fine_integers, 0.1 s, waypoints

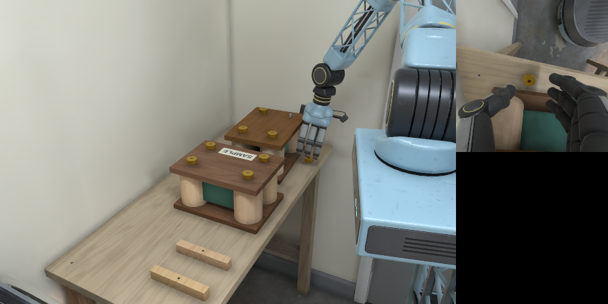R 289 -576 67, 15 2 -99, 9 100 3, 62, tips 0 -44 176, 30 41 178, 0 42 178, -30 41 178. Base. Camera 245 782 754, 22 -86 -47, -97 -24 -3
28907,-57594,6733,1418,29889,339,6229,0,-4396,17584,3034,4106,17837,0,4163,17828,-3034,4123,17800,0,0,0

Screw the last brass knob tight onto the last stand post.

28909,-58042,5718,1420,29888,339,6251,0,-4415,17588,3034,4140,17842,0,4202,17821,-3034,4156,17806,76,-5,2
